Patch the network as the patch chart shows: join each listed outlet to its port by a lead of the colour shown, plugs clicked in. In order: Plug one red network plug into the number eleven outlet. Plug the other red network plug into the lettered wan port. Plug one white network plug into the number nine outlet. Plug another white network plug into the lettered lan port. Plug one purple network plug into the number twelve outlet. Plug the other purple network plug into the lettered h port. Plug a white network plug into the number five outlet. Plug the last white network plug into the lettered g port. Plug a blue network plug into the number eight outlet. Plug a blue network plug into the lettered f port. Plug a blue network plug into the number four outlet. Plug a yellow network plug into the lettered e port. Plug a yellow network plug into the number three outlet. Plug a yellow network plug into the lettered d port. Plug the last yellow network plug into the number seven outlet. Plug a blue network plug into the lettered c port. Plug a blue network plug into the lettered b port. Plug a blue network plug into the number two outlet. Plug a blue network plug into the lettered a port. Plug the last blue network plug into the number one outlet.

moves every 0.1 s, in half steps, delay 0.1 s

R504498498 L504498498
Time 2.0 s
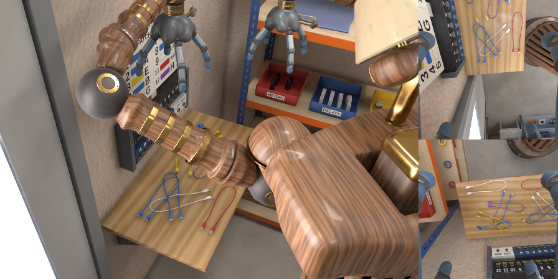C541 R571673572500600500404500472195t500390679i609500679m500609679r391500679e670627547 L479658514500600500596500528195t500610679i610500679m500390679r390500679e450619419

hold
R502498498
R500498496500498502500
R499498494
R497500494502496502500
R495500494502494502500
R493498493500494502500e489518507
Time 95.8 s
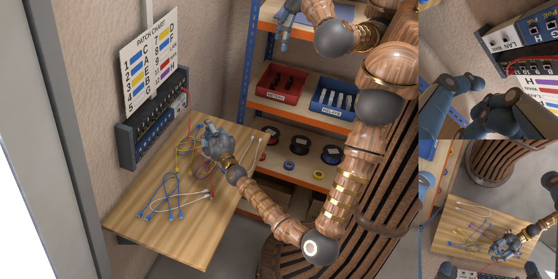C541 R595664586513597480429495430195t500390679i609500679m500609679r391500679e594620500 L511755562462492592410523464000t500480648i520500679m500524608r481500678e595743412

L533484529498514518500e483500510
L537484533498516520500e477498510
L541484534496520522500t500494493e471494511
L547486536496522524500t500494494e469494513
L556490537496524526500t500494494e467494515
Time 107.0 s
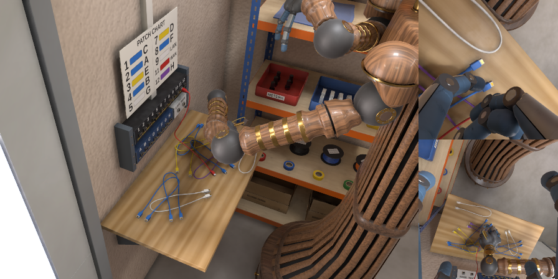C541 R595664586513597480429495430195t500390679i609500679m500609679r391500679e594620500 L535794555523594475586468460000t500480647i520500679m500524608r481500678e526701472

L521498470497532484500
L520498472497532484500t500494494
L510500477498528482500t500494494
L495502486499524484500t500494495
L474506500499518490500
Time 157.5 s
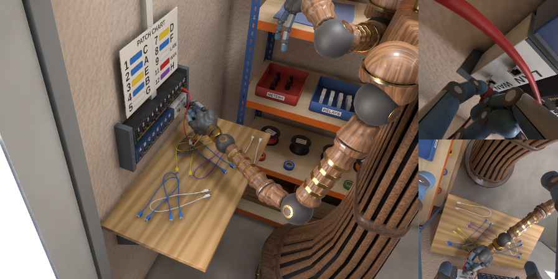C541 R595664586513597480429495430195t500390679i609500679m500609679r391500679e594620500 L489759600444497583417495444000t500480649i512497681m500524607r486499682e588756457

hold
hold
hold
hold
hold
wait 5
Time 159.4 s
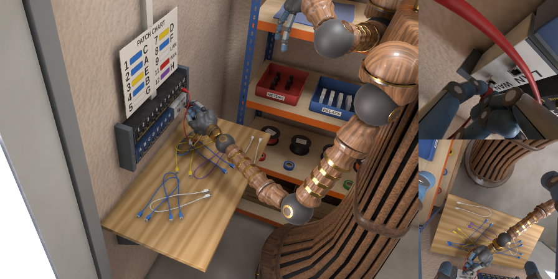C541 R595664586513597480429495430195t500390679i609500679m500609679r391500679e594620500 L489759600444497583417495444000t500480649i512497681m500524607r486499682e588756457

hold
hold
hold
hold
hold
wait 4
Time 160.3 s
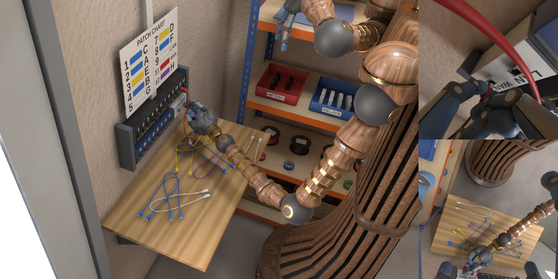C541 R595664586513597480429495430195t500390679i609500679m500609679r391500679e594620500 L489759600444497583417495444000t500480649i512497681m500524607r486498682e588756457

hold
hold
hold
hold
hold
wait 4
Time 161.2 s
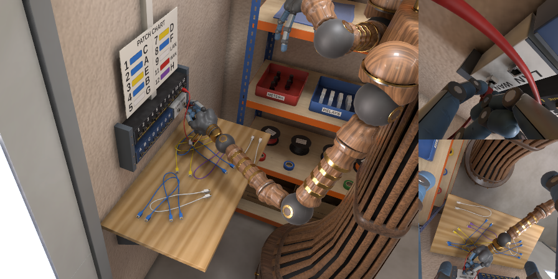C541 R595664586513597480429495430195t500390679i609500679m500609679r391500679e594620500 L489759600444497583417495444000t500480649i512497681m500524607r486498682e588756457

hold
hold
hold
hold
hold
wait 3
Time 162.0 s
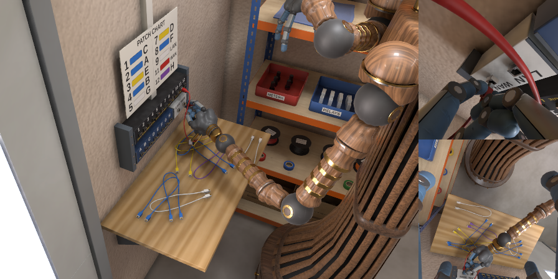C541 R595664586513597480429495430195t500390679i609500679m500609679r391500679e594620500 L489759600444497583417495444000t500480649i512497681m500524607r486498682e588756457

hold
hold
hold
hold
hold
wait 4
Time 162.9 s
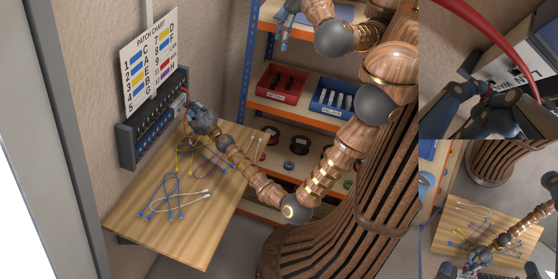C541 R595664586513597480429495430195t500390679i609500679m500609679r391500679e594620500 L489759600444497583417495444000t500480649i512497681m500524607r486498682e588756457

hold
hold
hold
hold
hold
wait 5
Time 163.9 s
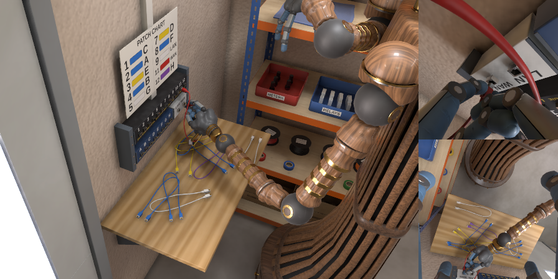C541 R595664586513597480429495430195t500390679i609500679m500609679r391500679e594620500 L489759600444497583417495444000t500480649i512497681m500524607r486498682e588756457

hold
hold
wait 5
L500494500499502492500
L500494498496504482500
L498496498496502480500
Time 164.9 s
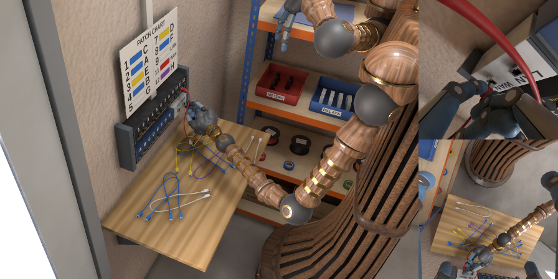C541 R595664586513597479429495430195t500390679i609500679m500609679r391500679e594620500 L489759600444498583417497444000t500480649i512497681m500524607r486498682e585754455

L500498500497502486500
L502496502497502492500e457474486
L500498502
L500498502
L502496502
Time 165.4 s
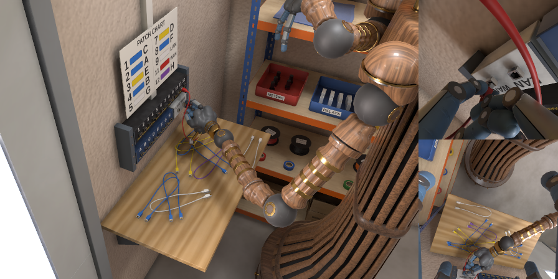C541 R595664586513597479429495430195t500390679i609500679m500609679r391500679e594620500 L488759600446507584416505445000t500480649i512497681m500524607r486498682e571746447

L502496502500500502500
L502498504500500504500
L502498504501500508500
L503500506501502510500
L500500504503510510500
